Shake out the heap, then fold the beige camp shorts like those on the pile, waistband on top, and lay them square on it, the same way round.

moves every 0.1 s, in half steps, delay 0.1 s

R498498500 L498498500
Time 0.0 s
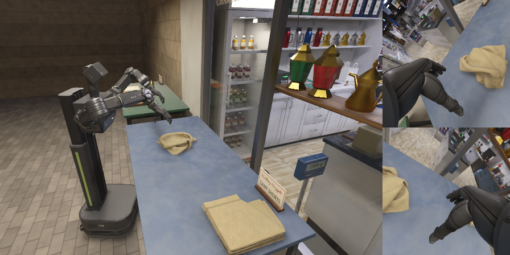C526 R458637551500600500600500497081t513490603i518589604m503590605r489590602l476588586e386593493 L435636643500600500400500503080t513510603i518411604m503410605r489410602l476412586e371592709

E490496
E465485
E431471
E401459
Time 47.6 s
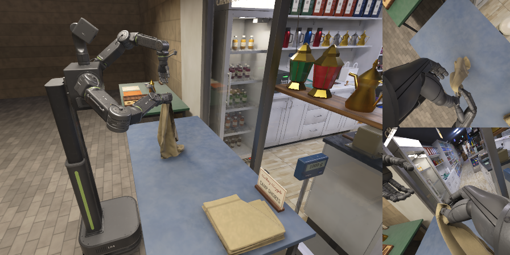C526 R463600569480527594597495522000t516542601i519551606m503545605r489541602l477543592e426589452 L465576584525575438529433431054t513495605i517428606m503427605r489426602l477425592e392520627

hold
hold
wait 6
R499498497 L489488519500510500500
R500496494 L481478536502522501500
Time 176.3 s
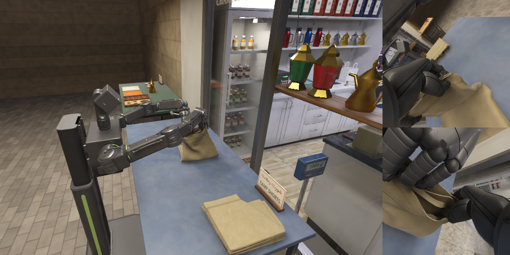C526 R525661564534594503484503599000t516543600i517552606m504547604r490544602l477546592e478623476 L495661556510599497471505596000t514457599i520446606m504448605r489453603l477452592e421636611

hold
hold
hold
hold
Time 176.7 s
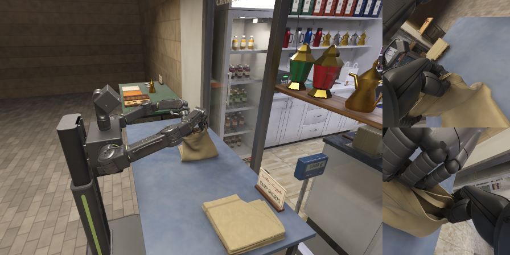C526 R525661564534594503484503599000t516543600i517552606m504547604r490544602l477546592e478623477 L495661556510599497471505596000t514456599i520446606m504448605r489454603l477452592e421635611

R499500496 L498498495
hold
L498498495
R498498495
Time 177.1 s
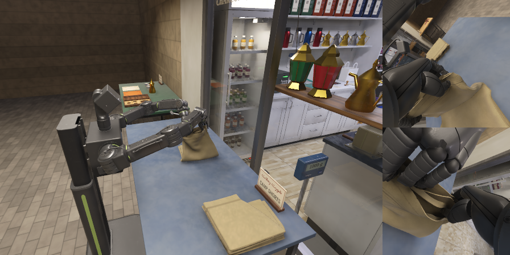C526 R525661564535594503484503599000t516543600i517552606m504547604r490544602l477546592e478623476 L495661556510599497471505596000t514457599i520446606m504448605r489453603l477452592e421635611

hold
hold
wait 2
R499498496 L498498495
R500498494 L498498493 B500502500
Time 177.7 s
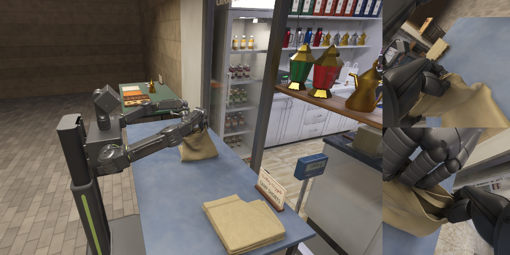C526 R525661564535594503484503599000t516543600i517552606m504547604r490544602l477546592e478623476 L495661556510599497471505596000t514457599i520446606m504448605r489453603l477452592e421635611

R501498490 L500498489 B500504500
R500498487 L500498487 B500506500
R502498484 L503500484 B500507500
R505498479 L505500480 B500508500
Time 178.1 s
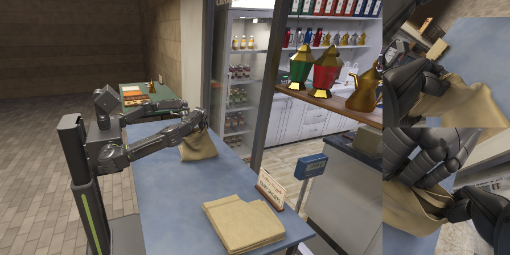C526 R525661564535594503484503599000t516543600i517552606m504547604r490544602l477546592e478623476 L495661556510599497471505596000t514457599i520446606m504448605r489453603l477452592e422635611

R507498475 L507498475 B500509500
R508500471 L506498470 B500511500
R507500469 L507498469 B500512500
R508498467 L508498467 B500513500
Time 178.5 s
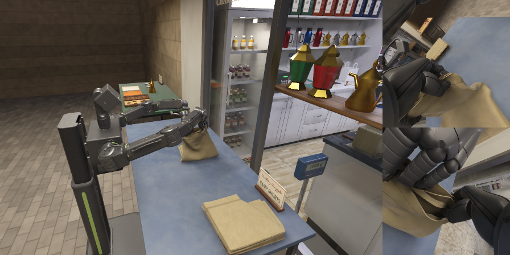C526 R525661564535594503484503599000t516543600i517552606m504547604r490544602l477546592e478623477 L495661556510599498472505596000t514457599i520446606m504448605r489453603l477452592e422635613

R509498463 L508498465 B500514501
R512498460 L510498461 B500515501
R512498460 L510498459 B500515500
R513498458 L511498457 B501516500
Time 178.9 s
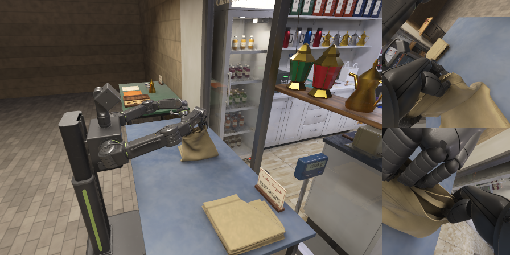C526 R524661565535594503484503599000t516543600i517552606m504547604r490544602l477546592e477623478 L495661557510600498471505596000t514457599i520446606m504448605r489453603l477452592e423635616

R512498455e506500470 L512498455 B501517500
R514500454e505502468 L514498454 B500517500
R512500455e504500470 L514498456 B500517500
R512498453e503502469 L511498453 B500517500
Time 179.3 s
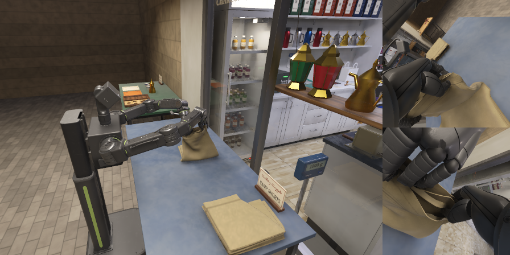C526 R525661565535594503484503599000t516543600i517552606m504547604r490544602l477546592e476623479 L495661557510600498471505596000t514457599i520446606m504448605r489453603l477452592e425634619

R512498453 L512498453 B500517500
R514498456 L514500456 B500517500
R514498456 L512498455e522494468 B500517501
R513498458 L511498457e520492469 B500516501
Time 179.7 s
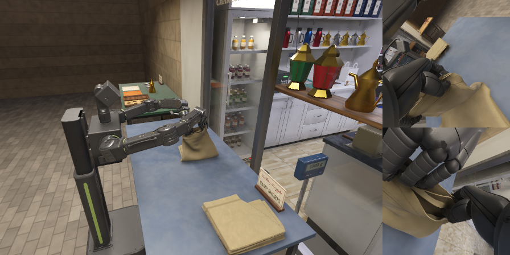C526 R525661565535594503484503599000t516543600i517552606m504547604r490544602l477546592e474623480 L495661557510600498471505596000t514457599i520446606m504448605r489453603l477452592e426634621

R510498459 L510498459e523492466 B500515500
R510498461 L510498461e523496466 B500514500
R510500461 L509498463e520498469 B500513500
R510498467 L508498467e516496472 B500512500
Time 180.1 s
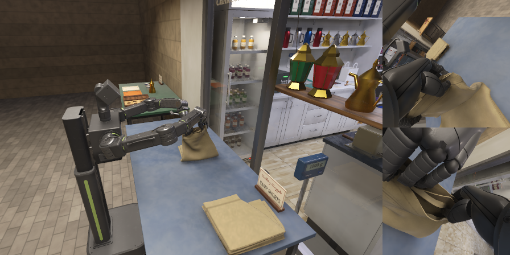C526 R525661565535594503484503599000t516543600i517552606m504547604r490544602l477546592e472623481 L495661557509600498471505596000t514457599i520446606m504448605r489453603l477452592e426632622

R509498469 L507498469 B500511500
R508498473 L506498472 B500510500
R505498474 L504498476 B500509500
R506498479 L504498478 B500507500
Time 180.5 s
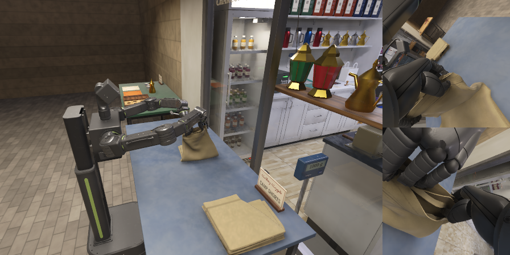C526 R525661564535594503484503599000t516543600i517552606m504547604r490544602l477546592e470624482 L495661556510600498471505596000t514457599i520446606m504448605r489453603l477452592e427632623

R504498484 L502498484 B500506500
R502498488 L503498486 B500504500
R501498492 B500503500
hold
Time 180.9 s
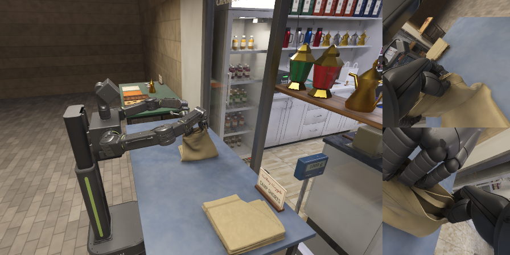C526 R525661564534594503484503599000t516543600i517552606m504547604r490544602l477546592e469625483 L495661556510599498471505596000t514457599i520446606m504448605r489453603l477452592e427632623

L497498497
hold
hold
hold
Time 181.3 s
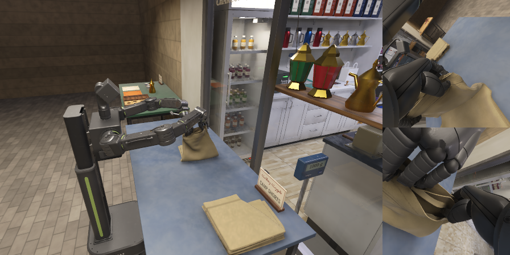C526 R525661564534594503484503599000t516543600i517552606m504547604r490544602l477546592e469625483 L495661556510599498471505596000t514457599i520446606m504448605r489453603l477452592e428632623

hold
R491502512 L491502512498500499500
R487506523497502497500 L487508523
R479516539495502496500 L481516540496500499500
R475524553493504495500 L475524551494500498500
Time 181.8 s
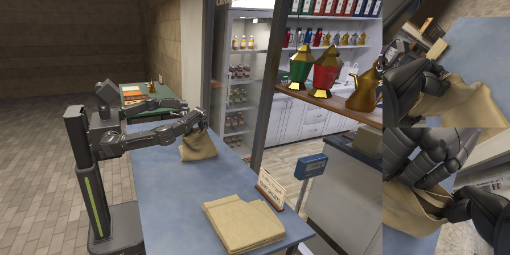C526 R524662565535594502484504599000t516543600i517552606m504547604r490544602l477546592e469625483 L495662557510599497471506596000t514457599i520446606m504448605r489453603l477452592e427632624

R471534564493504495500 L472534560492500497500
R469542569491504495500 L470544566492500497500
R467550575491504495500e500504570 L468552571492500497500e457542567
R463558578489504494500e498508576 L465558574492500497500e454544564
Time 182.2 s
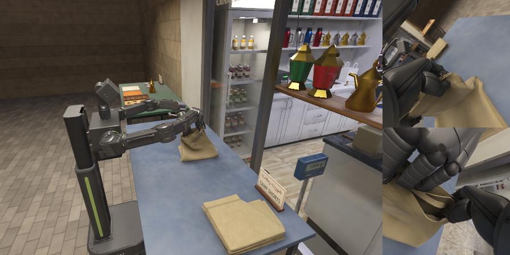C526 R520667575537593498486508599000t516543600i517552606m504547604r490544602l477546592e470625489 L491667566512599493471510595000t514457599i520446606m504448605r489453603l477452592e422637633

R463564580491504495500e496510582 L464564576492500499500e448548562
R463568580491504495500e493516585 L464568576492500499500e446552557
R464572576491504495500 L465572574492500499500e448552549
R465572574491504495500 L465572573492500497500e445554546
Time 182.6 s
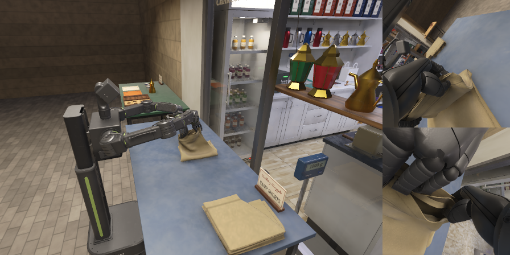C526 R515677587539592492489514598000t516543600i517552606m504547604r490544602l477546592e469625501 L486677578513599489471515595000t514456599i520446606m504448605r489454603l477452592e414644643

R468572571491504495500 L467572569492500497500e447548541
R469572569491504495500 L468572565492500497500
R470570566491504495500 L471570564492500497500
R471566562493504495500 L472568560
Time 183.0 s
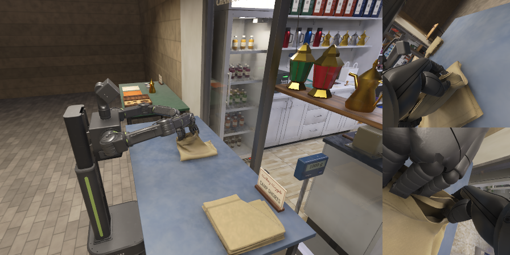C526 R511689598541590486491519598000t516543600i517552606m504547604r490544602l477546592e467629514 L481689589514598484471519594000t514456599i520446606m504448605r489454603l477452592e405652650

R474562554493502495500e477558570 L474562554494502498500
R476554549495502496500e478562562 L477556545
R480544537495502496500e479554552 L481546536496500501500
R483536530e479544539 L484538528
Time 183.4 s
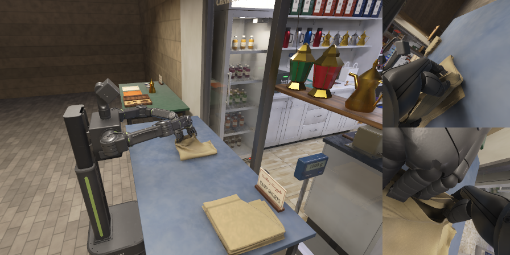C526 R507697606542589482493523597000t516543600i517552606m504547604r490544602l477546592e463637525 L478698597515597481472523593000t514456599i520446606m504448605r489454603l477452592e398658654

R488526521e484536533 L488526521498500499500
R491520514499502497500e487532523 L491520514
R495512507
hold
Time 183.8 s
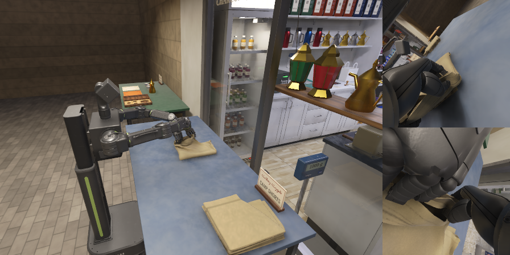C526 R505702611543588481494524597000t516543600i517552606m504547604r490544602l477546592e461643530 L476703601516597480472524593000t514456599i520446606m504448605r489454603l477452592e395661655

R498500499
hold
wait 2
R497500501 L496500501
R496502505 L494502504
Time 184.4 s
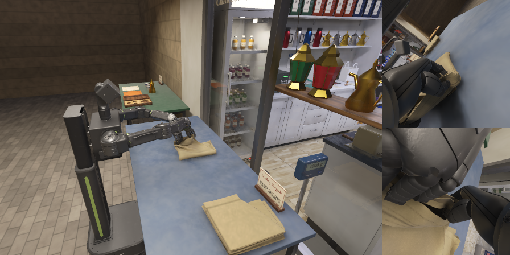C526 R505703612544588480494525597000t516543600i517552606m504547604r490544602l477546592e460644531 L476704602516597480472524593000t514456599i520446606m504448605r489454603l477452592e395662655

R495502507 L494502506
R495502507500500500500e489520513 L495502507
R495502507t501520487i499479491m500494497r500501500l500501500e490520511 L495500507t503483490i496520492m500510496r500500499l500499500
R496500505t498501499i500490497m500499500r500504500l500504500e491520512 L495498507t500502501i497509497m500504498r500496500l500496500
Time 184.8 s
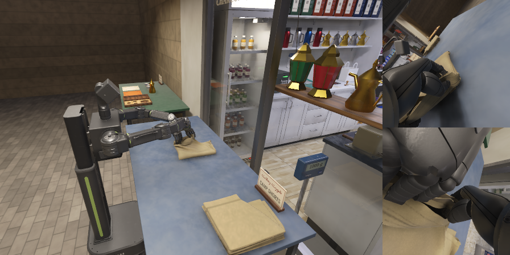C526 R504704613544588480494525597000t517543600i518552606m504547604r490544602l477546592e459645532 L475705603516597480472524593000t514456599i520446606m503448605r489454603l477452592e394662655

R494498504t495485504i498499499m500506501r500508500l501506500e492518510 L495496507t500517505i499501499m500498500r500492500l500494500
R494498504t493485504i496498499m500504501r500505500l500505500e491514512 L495496507t501518506i501502500m501499500r500495500
R494496504t494480503i498504499m500510501r500508500l500506500e492514510 L496496505t500523504i500495500m501493500r500492500l500492500
R497496503t497489501i499502500m500503500r500503500l500504500e491512512 L496496505t500509501i500498500m500498500r500498500l500497500
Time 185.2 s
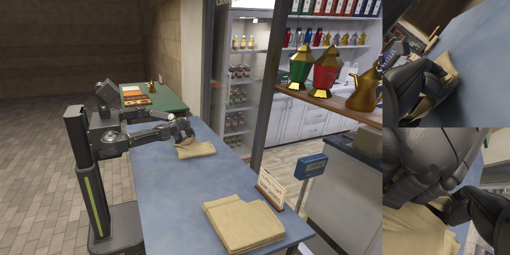C526 R504704614544588480494525597006t514532604i518551605m504550605r490551602l477551592e459647533 L475704604516597480472524593009t513469603i518448605m503448605r489448602l477447592e393661656

R494496504t500492500i500507500m500506500r500507500l500508500e491516512 L495496507t500507500i500494500m500494500r500494500l500493500
R494494506t501499500i500503500m500502500r500503500l500504500 L495496509t500499499i500498500m500499500r500498500l500498500
R492494510503500499500t501497500i501505500m500505500r500505500l500506500 L493496512t500505500i500493500m500493500r500493500l500493500
R491492514504500499500 L492496516498500499500t500501500i500498500m500498500r500498500l500498500
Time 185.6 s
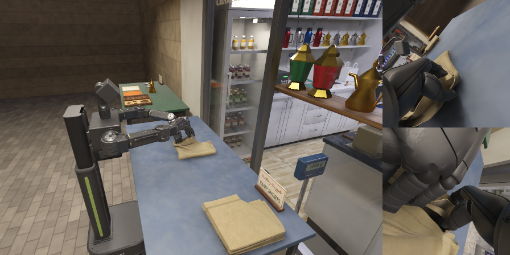C526 R504704616544588480494525597024t512521604i517557605m504557605r490557602l477559592e458649535 L474704606516597480472524593025t513480604i518442605m503442605r489442602l477441592e392661656

R489492519507502498500t500498500 L490494522t500505500i500495500m500495500r500495500l500495500
R487490525507502498500i500501500r500501500 L489494526t500502500i500498500m500498500r500498500l500497500
R485490529507502498500r500501500 L487492529498500499500t500503500i500497500m500497500r500497500l500497500
R483488530507502498500 L486492533m500498500l500498500
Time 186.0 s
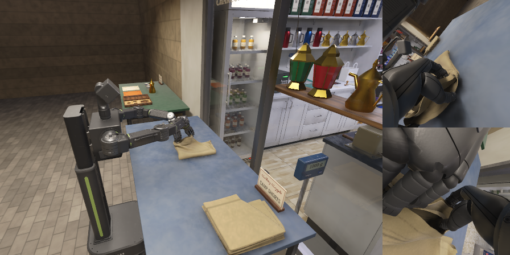C526 R503703619544588482495522597029t512519604i518560605m504560605r490560602l477562592e456649537 L473704609516596479472525593033t513484605i518437605m503438605r489437602l477436592e390661657

R483486530507502498500 L486490533496500499500
R484484528509502499500i500501500l500501500 L488488534t500501500i500499500m500499500r500499500
R485482524509502499500 L488486532l500499500
R487480519509502499500t500498500i500502500m500502500r500502500l500502500 L489486530t500502500i500499500m500499500r500499500l500498500e487490506
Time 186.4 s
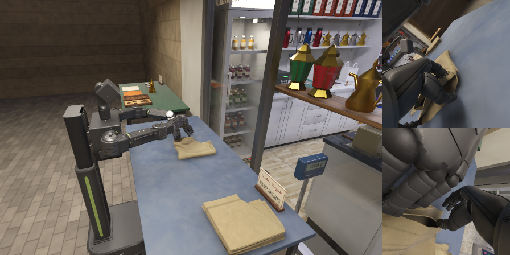C526 R500701624544588485496518598029t512518604i518560605m504560605r489561602l477563592e453649541 L471702615516596477472527592037t513485605i518436605m503436605r489435602l477434592e387661658

R488476510509502499500 L488480528502500501500i500499500e494484506
R490470505511502500500t500497500i500502500m500503500r500502500l500502500 L489474524504500501500t500502500i500498500m500498500r501498499l500498500
R487460500512500502500 L490464522508500503500
R486448497511500504500t500498500i500502500m500502500r500502500l500502500 L491454518509500503500t500502500i500498500r500498500l500498500
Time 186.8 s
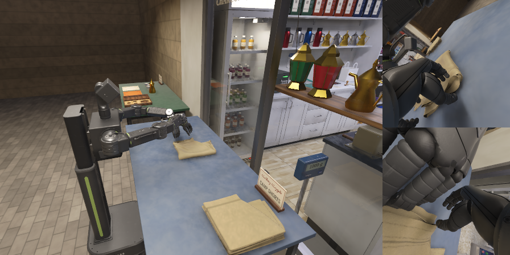C526 R499698627544589488497514599033t512517604i518562605m504562605r489563602l477564592e453648541 L470700619516596478472526592040t513487605i518435605m503434605r489434602l477432592e385659660

R482438496511500504500 L491442518509500503500m500499500
R481432493511500504500t501498500i500502500m500502500r500503500l500503500 L489434517509500503500t500502500m500498500l500498500
R479424493511502504500i500502500 L491428518509500503500i500499500
R480424491511502504500 L493428514509498503500m500499500
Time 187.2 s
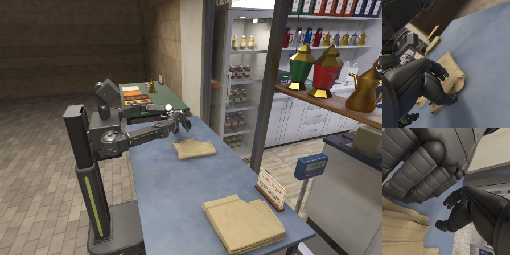C526 R496688627543590494497507600038t513514604i518565605m504565605r489565602l477567592e457644536 L468691623514597483471521594044t512489605i518433605m503432605r489432602l477430592e385655661

R486442493t500499500 L495444509
R492466493506500502500
hold
hold
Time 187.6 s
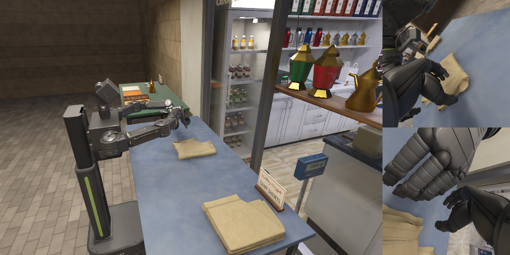C526 R494680627541591498498503600040t513513604i518566605m504565605r489566602l477568592e459640533 L468683625513598486471517594045t512489605i518432605m503432605r489432602l477429592e384651661

hold
hold
R497494497e496490505 L497494497e503490499
R497480497e496476505 L499480497e503478499
R497462497e496462505 L499462497e503462499
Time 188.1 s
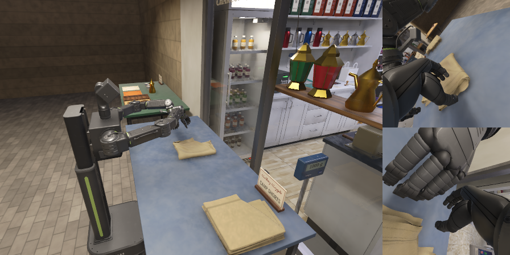C526 R494679627541591498498503600040t513513604i518566605m504565605r489566602l477568592e459639532 L468682625513598486470517594045t512489605i518432605m503432605r489432602l477429592e384651661

R497444497e496452505 L499442497e505454498
R498438495e497446503 L499438497e503446497
R499436496e496446505 L497438497e503444497
R499442496e497446503 L499442497e503444497
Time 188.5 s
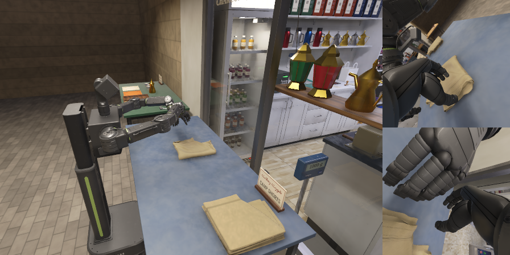C526 R494673627541591498498503600040t513513604i518566605m504565605r489566602l477568592e459632532 L468675625513598486470517594045t512489605i518432605m503432605r489432602l477429592e385644661

R499454497e498452506 L499454497e503448499
hold
hold
hold
